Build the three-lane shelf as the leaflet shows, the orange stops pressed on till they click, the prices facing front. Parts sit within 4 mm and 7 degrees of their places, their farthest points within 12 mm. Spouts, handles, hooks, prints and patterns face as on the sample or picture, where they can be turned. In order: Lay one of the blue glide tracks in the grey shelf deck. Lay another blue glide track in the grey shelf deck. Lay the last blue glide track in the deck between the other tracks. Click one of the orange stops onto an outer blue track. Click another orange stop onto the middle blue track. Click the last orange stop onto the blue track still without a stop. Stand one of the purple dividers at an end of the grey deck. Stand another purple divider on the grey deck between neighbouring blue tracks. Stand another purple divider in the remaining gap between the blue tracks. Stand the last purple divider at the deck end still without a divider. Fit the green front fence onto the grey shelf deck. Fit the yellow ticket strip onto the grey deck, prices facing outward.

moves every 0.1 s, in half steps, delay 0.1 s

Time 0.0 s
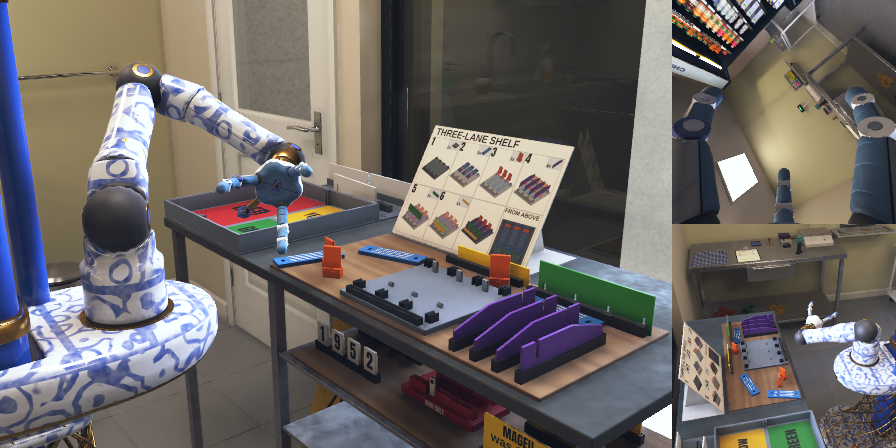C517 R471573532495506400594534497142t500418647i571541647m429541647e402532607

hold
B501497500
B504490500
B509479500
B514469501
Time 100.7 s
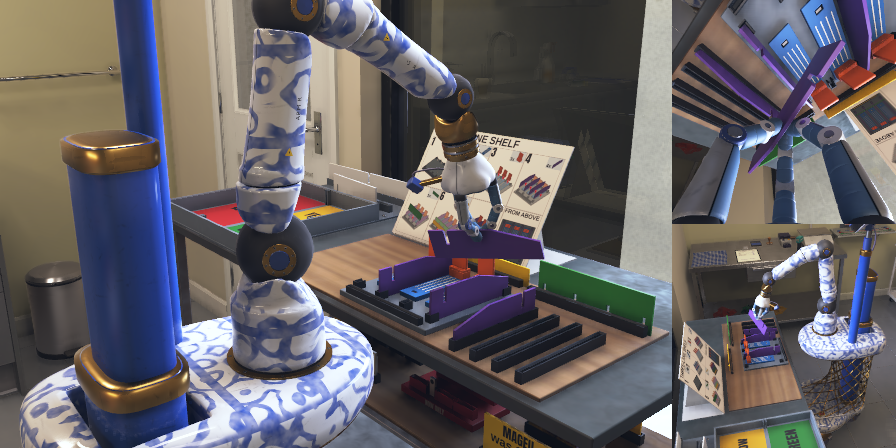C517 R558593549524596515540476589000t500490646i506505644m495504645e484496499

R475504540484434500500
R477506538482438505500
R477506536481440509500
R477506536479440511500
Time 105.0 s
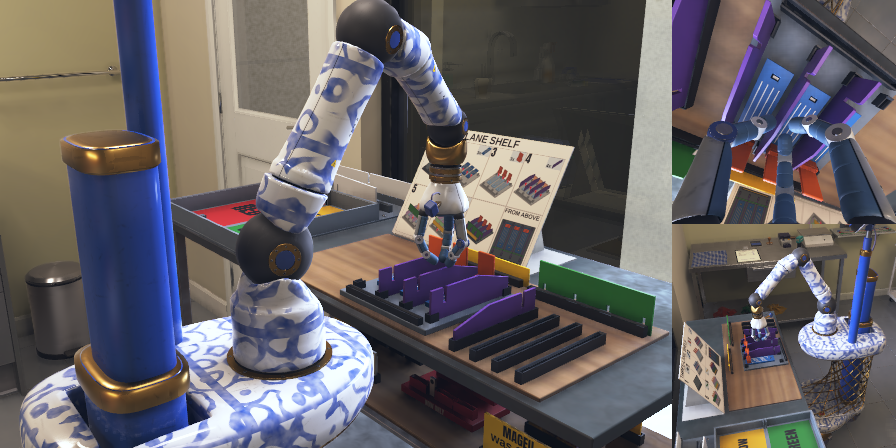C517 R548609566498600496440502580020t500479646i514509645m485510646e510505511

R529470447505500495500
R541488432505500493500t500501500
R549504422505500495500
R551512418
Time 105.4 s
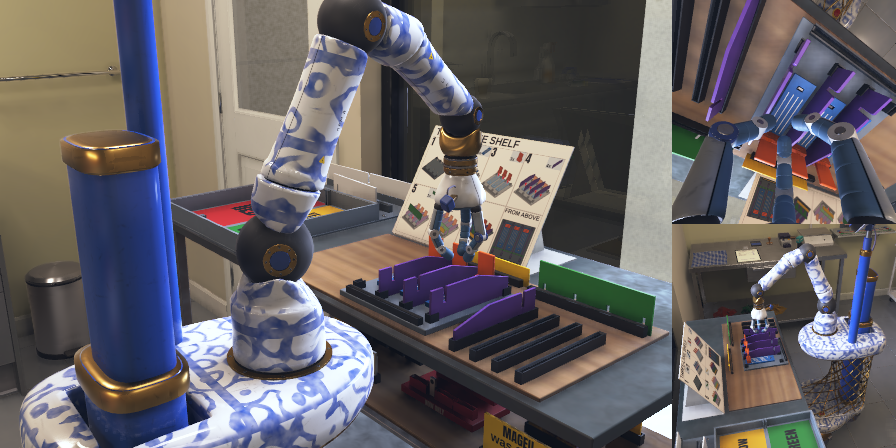C517 R557606552502600501440501580022t500481647i516510646m484510646e505501503

R547518422
R543524431496500503500
R533526449497500505500
R521528467
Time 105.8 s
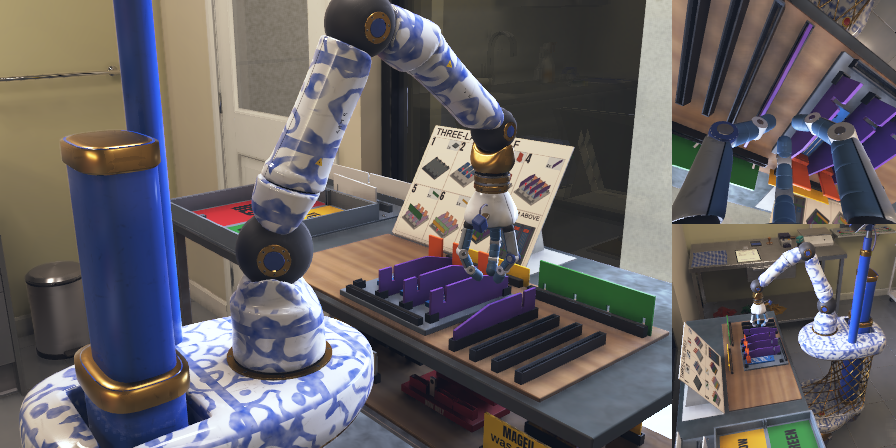C517 R566611537500600500440500580022t500481646i516510646m484510646e510503499

R510522482
R503516493
R502508500
hold
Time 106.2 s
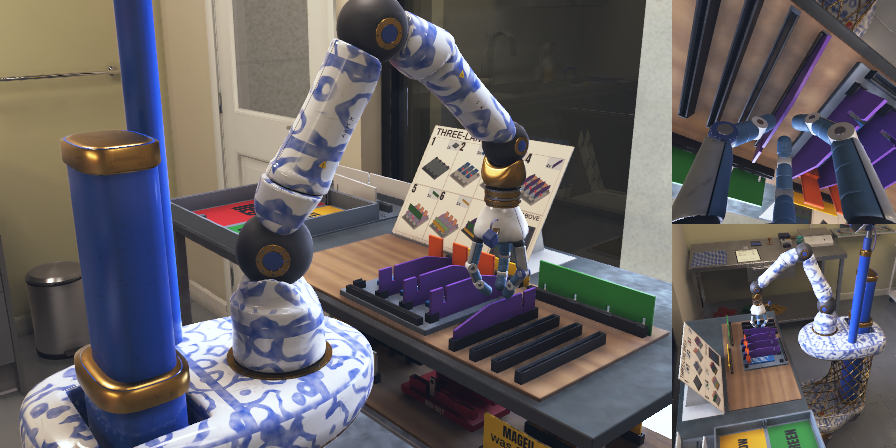C517 R567614535500600500440500580022t500481646i516510646m484510646e512504499

R500500500
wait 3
R498506500
R500514500
R500520502
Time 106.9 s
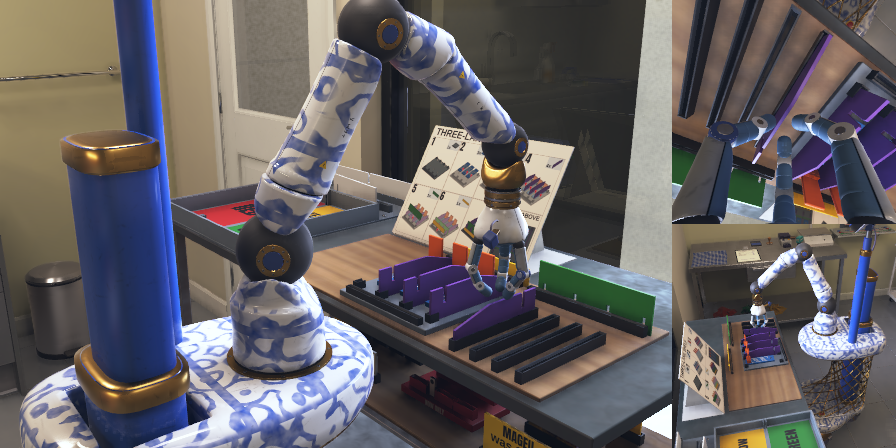C517 R567615535500600500440500580022t500481646i516510646m484510646e512504499

R500524502
R500522500
R500516498
hold
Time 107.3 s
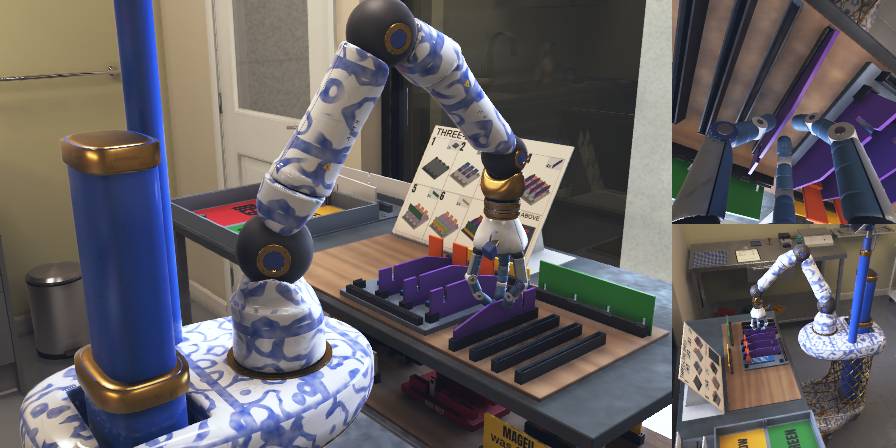C517 R567620535500600500440500580022t500481646i516510646m484510646e516506500

hold
R500500500
hold
Rt500503500i499499500m501499500
R500502500t500505500i497498500m503498500
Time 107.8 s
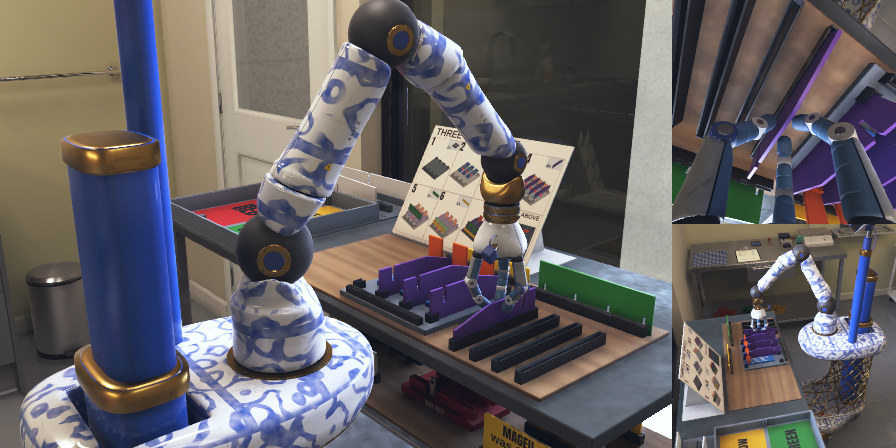C517 R567621535500600500440500580022t500481646i516510646m484510646e516506500

R500504500
Rt500505500i496498500m504498500
Rt500505500i496498500m504498500
Rt500505500i496498500m504498500
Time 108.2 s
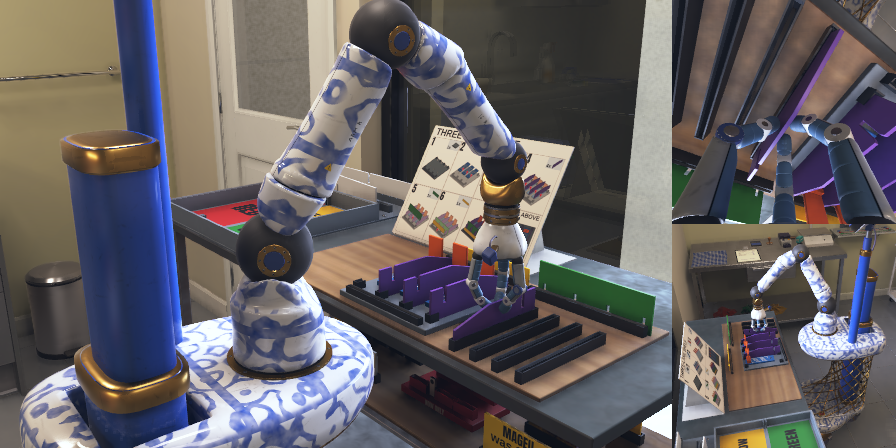C517 R567622535500600500440500580013t500487647i513508646m487508646e516506500

Rt500503500i496497500m504497500
Rt500499500i500499500m504497500
Rm505497500
R500494500t500500499m505496499
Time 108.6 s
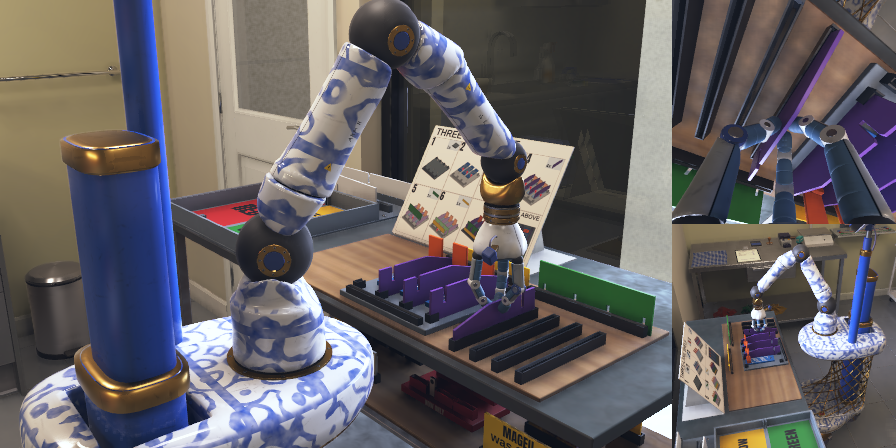C517 R567621535500600500440500580008t500487647i511507647m490506647e516506500

R500486500m505496499
R500468500t500511495i488493493m512492492
R500452500t500521488i477487484m522486482
R496436503500504500500t500528482i471483475m529482472
